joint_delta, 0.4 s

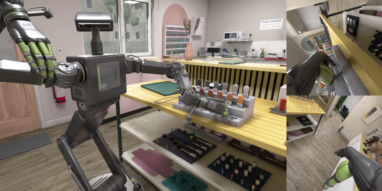R joints 55 107 -7 114 110 -94 21, 289 -424 351, 0 0 -100, 100 0 0, 96, tips 15 -12 123, 21 106 124, 4 106 125, -13 107 122, -28 104 102. L joints 82 37 -105 89 13 -84 34, 620 327 51, 21 89 -42, -97 23 1, 16, tips 15 -25 124, 15 -67 126, 7 -44 67, -10 -41 59, -22 -41 54. Torso joints 391. Base. Camera 812 -661 421, -57 77 -28, 81 59 -2

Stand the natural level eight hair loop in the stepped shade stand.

L500500500500501500500508t500505500i500494500m500500500r500500499l501500500 B500500500
